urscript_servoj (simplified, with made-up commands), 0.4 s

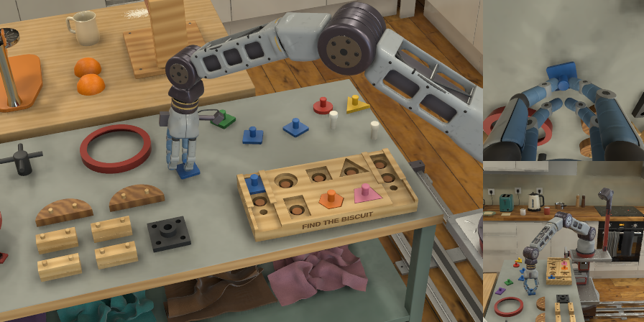R joints 38 55 62 7 55 -129, 904 -452 32, 18 -1 -98, 6 100 0, 12, tips 18 -14 147, 18 14 147, -18 9 146, -18 -10 146. Torso joints 383. Base. Camera 1068 931 1126, -17 -76 -62, -97 26 -5
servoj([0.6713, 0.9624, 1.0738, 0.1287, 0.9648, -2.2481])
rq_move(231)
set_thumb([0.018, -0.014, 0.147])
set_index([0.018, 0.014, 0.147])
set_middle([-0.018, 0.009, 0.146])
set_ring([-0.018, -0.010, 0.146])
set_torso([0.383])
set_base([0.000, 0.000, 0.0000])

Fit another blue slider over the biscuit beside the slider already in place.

servoj([0.6666, 0.9181, 1.1069, 0.1270, 0.9749, -2.2414])
rq_move(255)
set_thumb([0.018, -0.001, 0.141])
set_index([0.018, -0.005, 0.138])
set_middle([-0.018, -0.006, 0.138])
set_ring([-0.018, 0.005, 0.138])
